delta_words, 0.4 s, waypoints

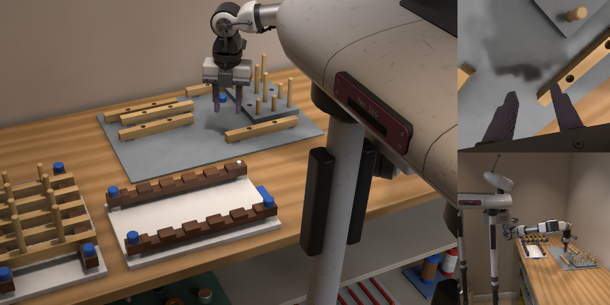R -3 772 1312, 0 100 -1, 99 0 -14, 40. Base. Camera 855, 0 57 82, 100 0 0

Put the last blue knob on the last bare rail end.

R left 8 down 12 away 86 tipaway 1 cw 26 B500500500
